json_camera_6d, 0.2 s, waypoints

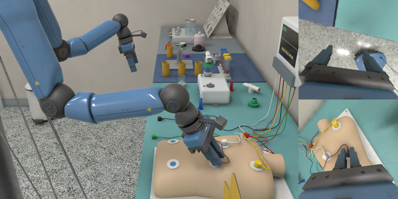R 188 161 856, 56 74 38, -39 64 -66, 15. L -74 -170 1534, 27 84 47, -2 49 -87, 94. Base. Camera 633, -3 -90 -43
{"right": {"position": [0.188, 0.161, 0.856], "rotation": [0.729, -0.222, -0.647, -0.393, 0.638, -0.662], "gripper": 0.015}, "left": {"position": [-0.074, -0.170, 1.534], "rotation": [0.963, -0.224, -0.150, -0.022, 0.489, -0.872], "gripper": 0.094}, "base": [0.000, 0.000, 0.000]}

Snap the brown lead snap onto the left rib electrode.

{"right": {"position": [0.191, 0.175, 0.868], "rotation": [0.730, -0.221, -0.647, -0.392, 0.639, -0.661], "gripper": 0.000}, "left": {"position": [-0.073, -0.170, 1.534], "rotation": [0.963, -0.223, -0.150, -0.022, 0.489, -0.872], "gripper": 0.094}, "base": [0.000, 0.000, 0.000]}
